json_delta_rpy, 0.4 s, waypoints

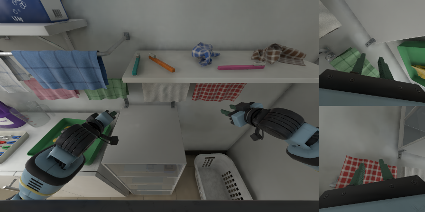R 517 -333 1033, 83 9 -55, -33 88 -35, 40. L 488 232 1015, 87 -1 -50, -32 76 -57, 36. Base. Head 0 43. Camera 151 0 1398, 73 0 -68, 0 -100 0

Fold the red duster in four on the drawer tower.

{"right": {"position": {"x": 4.5, "y": -10.7, "z": 17.3}, "rotation": {"roll": -10.5, "pitch": -5.9, "yaw": 6.9}, "grip": 0.33}, "left": {"position": {"x": 5.5, "y": -79.4, "z": 21.2}, "rotation": {"roll": 23.6, "pitch": -3.7, "yaw": -15.6}, "grip": 0.30}}
